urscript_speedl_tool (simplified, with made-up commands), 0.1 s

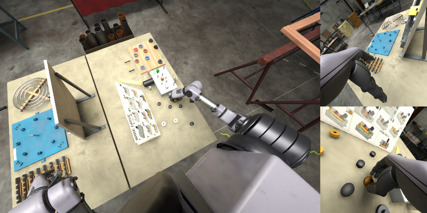R 123 814 328, 0 100 0, -100 0 7, 29, tips 15 25 125, 22 69 126, 5 69 125, -11 40 66, -27 38 59. L -441 554 -147, 0 100 0, 99 0 -17, 96, tips 15 12 123, 26 -105 124, 5 -106 125, -16 -106 122, -40 -102 103. Base. Camera 842, 0 95 32, 100 0 0

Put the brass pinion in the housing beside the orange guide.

right: speedl(in_tool([0.000, 0.000, 0.000, 0.00, 0.00, 0.00]), a=5)
right: rq_move(179)
right: set_thumb([0.000, 0.000, 0.000])
right: set_index([0.000, 0.000, 0.000])
right: set_middle([0.000, 0.000, 0.000])
right: set_ring([0.000, 0.000, 0.000])
right: set_little([0.000, 0.000, 0.000])
left: speedl(in_tool([0.000, 0.000, 0.000, 0.00, 0.00, 0.00]), a=5)
left: rq_move(0)
left: set_thumb([0.000, 0.000, 0.000])
left: set_index([0.000, 0.000, 0.000])
left: set_middle([0.000, 0.000, 0.000])
left: set_ring([0.000, 0.000, 0.000])
left: set_little([0.000, 0.000, 0.000])
set_base([0.000, 0.000, 0.00])
